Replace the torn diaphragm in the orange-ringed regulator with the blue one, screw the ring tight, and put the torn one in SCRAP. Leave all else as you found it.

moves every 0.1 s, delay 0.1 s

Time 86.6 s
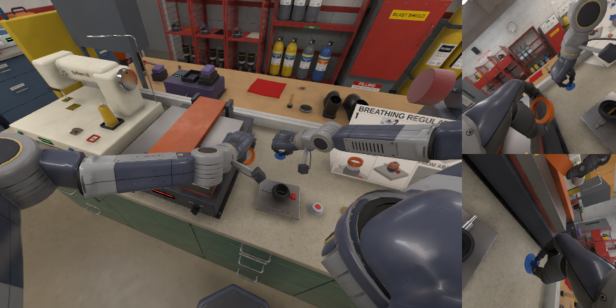C547 R552633376520590540411500545001t515536623i516559625m507545563r489542556l478542551e611545297 L514609351520591536461541418052t514488624i523421625m507421626r490457556l478458551e419555291 E478547

R479499503500497500500e490500517 L482498498500496500500 B499497483
R477499503500496500500 L481499499500496500500 B499497482
R477499503500496500500t502511496i502487495r500501500 L481500499500497500500 B499497481
R476500503500496500500 L480500498500496500500 B499497480
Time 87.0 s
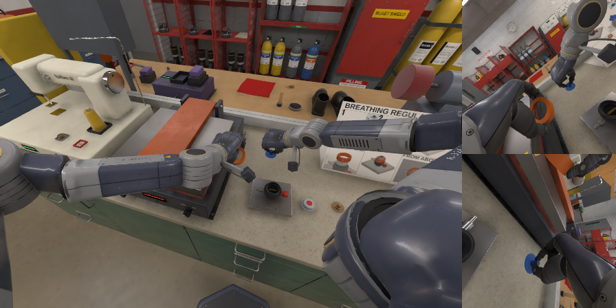C547 R543633379518590540408500540001t515536623i516559625m507545563r489542556l478542551e607545304 L506609351518591537466541416052t514488624i523421625m507420626r490457556l478458551e414555289 E478547

R474499503501496500500 L479499497500496500500t502480497i499509499 B499497480
R474498502501496500500 L478499497500496500500e488497492 B499497479
R473498502500496500500 L478499497500496500500e489497492 B499497479
R472499502500495500500 L477499497500495500500e488497491 B499497478
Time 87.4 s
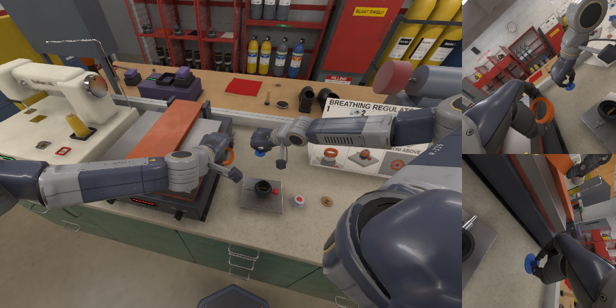C547 R532633381515590542406500534001t516535623i516558625m507545563r490543556l478542551e602547311 L497609351515591538471541414052t514488624i524421625m507421626r490457556l478458551e408555285 E478547

R472500501500495500500 L476500497500495500500 B499497477
R472499500500496500500e483503517 L476500496500496501500 B499497477
R471499500501496500500e482502517 L477499495500496500500 B499497477
R470499500501495500500e481504517 L476499494500495500500 B499497477
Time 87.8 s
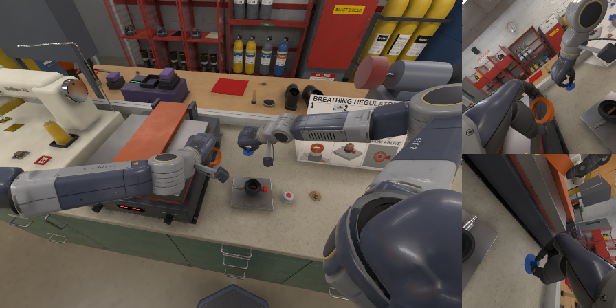C547 R519633382513590542404500528001t516535623i516558625m507545563r490543556l478542551e596549318 L486609350512591539477541412052t514488624i524421625m507421626r490457556l478458551e402554280 E478547

R470499499500495500500 L475499494500495500500 B499496476
R470499499500495500500 L475499494500495500500 B498496476
R470499499500495500500 L476500494500495500500t503480497m499511497 B498496476
R470499498500495501500 L476500493500495500500e488497486 B499497475
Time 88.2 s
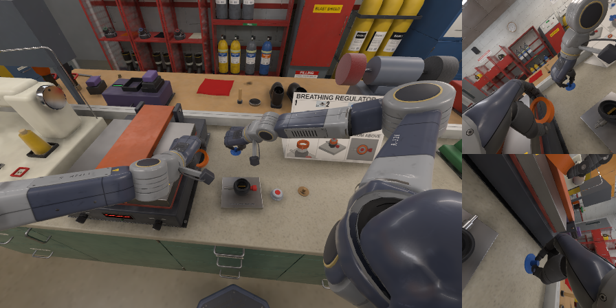C547 R506633382509590543402501520001t516535623i516558625m507545563r490543556l478542551e588550324 L476609348510591540484541410052t514489624i524421625m507421626r490457556l478458551e395555274 E478547

R469499497500495501500 L475499492500495500500 B499497475
R469499497501495500500e477502513 L475499492500495500500 B499497475
R469499495501495500500 L476500492500495500500 B499496476
R470499495500495500500 L476500491500495501500 B499496476
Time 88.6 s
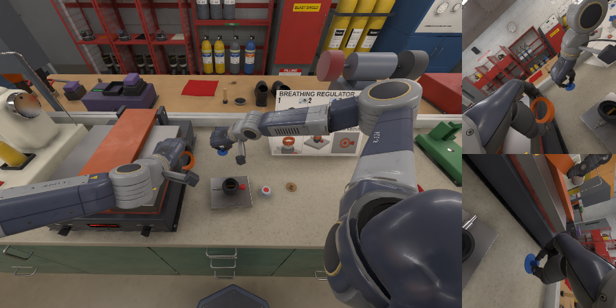C547 R492633382506590544401500512001t516535623i516558625m507545563r490543556l478542551e580552330 L465609345507591541491541409052t516489624i523421625m506421625r490457556l478458551e390554267 E478547

R471499495500495500500 L477500491500495501500e488497483 B498496476
R472499495500495500500 L478499491500495500500t500480497m500510498e489496483 B498497476
R471499493500496500500 L478499490500496500500e490498482 B499497476
R471499493500496500500 L477499490500496500500e490498481 B499497476
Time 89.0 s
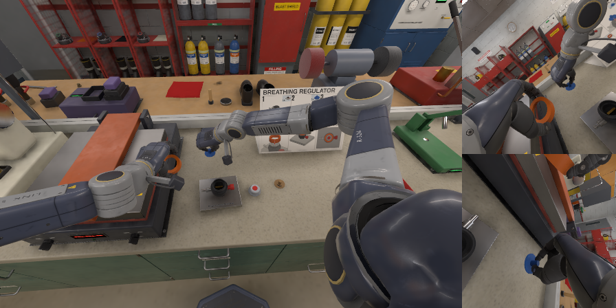C547 R479633380502590544400500505001t516535623i516558625m507545563r490543556l478542551e571554334 L454609341503591541497541409052t515489624i523421625m506421625r490457556l478458551e385553260 E478547

R471499494500495500500 L478500490500495500500e490498482 B499496477
R473499493501495501500 L479500490500495500500e491499482 B499496477
R475500492501496501500 L481500489500495500500e493500483 B499497478
R475499493500496500500 L482499489500496500500e495498483 B499497478
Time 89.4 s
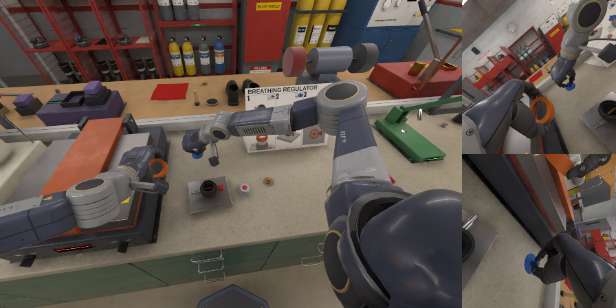C547 R467633378499590544400500498001t516535623i516558625m507545563r490543556l478542551e562556336 L445610337501591541504541409052t515489624i523421625m506421626r490457556l478458551e381553251 E478547

R475498492500496500500 L481499489500496500500e494497482 B499497479
R476499491500496500500 L481499489500496500500 B499497479
R477500491500496500500 L483499489500496500500 B499497480
R478500491500496500500e480506502 L484500490500496500500 B499497481
